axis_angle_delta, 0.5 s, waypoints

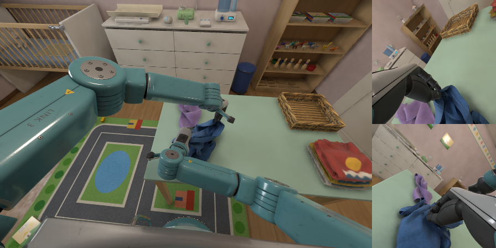R 461 37 839, 36 -9 -93, 89 -25 37, 0, tips 15 42 125, 20 50 125, 3 48 126. L 552 -98 895, 0 0 -100, -88 48 0, 0, tips 15 -39 125, 22 -53 126, 5 -50 125. Base. Camera 136 6 1376, 61 5 -79, 9 -100 0

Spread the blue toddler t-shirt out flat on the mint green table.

right position: 0.0 0.0 0.0; gripper: 4.1; thumb: 0.0 -2.4 0.0; index: 0.0 2.4 0.0; middle: 0.1 2.7 -0.1
left thumb: 0.3 -2.1 -0.8; index: -0.2 1.3 -0.6; middle: 0.0 0.7 -0.4
